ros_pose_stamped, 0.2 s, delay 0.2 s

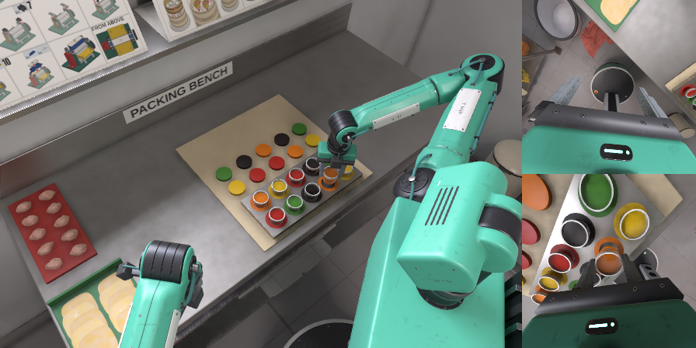R 294 -461 82, 0 1 -100, -97 -26 0, 48. L 482 134 261, 0 0 -100, 0 -100 0, 110. Base. Camera 261 348 1083, 19 -57 -80, -94 -35 3
right_pose: {position: {x: 0.2941, y: -0.4606, z: 0.0815}, orientation: {x: -0.794, y: 0.608, z: 0.002, w: 0.004}}
right_gripper: {position: 0.0479}
left_pose: {position: {x: 0.4824, y: 0.1343, z: 0.2614}, orientation: {x: -1.000, y: 0.000, z: 0.001, w: 0.001}}
left_gripper: {position: 0.1100}
base: {forward: 0.0000, left: 0.0000, turn_left: 0.000}

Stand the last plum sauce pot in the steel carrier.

right_pose: {position: {x: 0.2936, y: -0.4604, z: 0.0744}, orientation: {x: -0.794, y: 0.607, z: 0.003, w: 0.004}}
right_gripper: {position: 0.0412}
left_pose: {position: {x: 0.4823, y: 0.1342, z: 0.2613}, orientation: {x: -1.000, y: 0.000, z: 0.001, w: 0.001}}
base: {forward: -0.0001, left: 0.0001, turn_left: 0.000}
